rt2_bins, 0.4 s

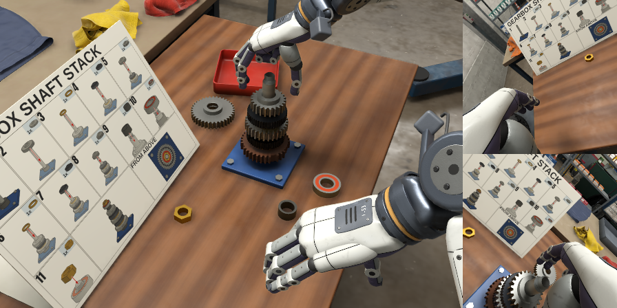R 649 -261 920, 0 0 -100, 99 -14 0, 76, tips 15 1 124, 23 93 126, 6 92 125, -10 40 66, -22 39 60. L 543 120 929, 0 0 -100, -100 0 0, 96, tips 15 12 123, 21 -106 124, 4 -106 125, -13 -107 122, -28 -104 102. Base. Camera 600 469 1435, 11 -72 -69, -99 -16 0

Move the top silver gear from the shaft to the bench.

0 129 127 108 128 128 128 51 128 128 128 128 128 128 128 128 128 128 128 128 128 128 128 128 128 128 128 128 128 0 128 128 128 128 128 128 128 128 128 128 128 128 128 128 128 128 128 128
